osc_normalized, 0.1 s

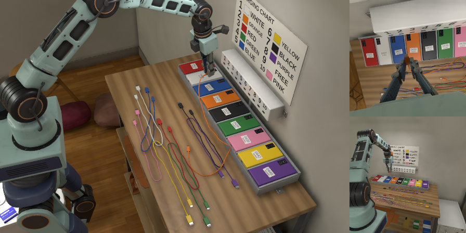R 675 188 191, 19 4 -98, 24 -97 0, 15. Base. Camera 240 -873 1087, 19 68 -71, 96 -28 -1

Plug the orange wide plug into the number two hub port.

[0.072, 0.017, -0.024, 0.001, -0.002, -0.049, 1.00, 0.000, 0.000, 0.000]
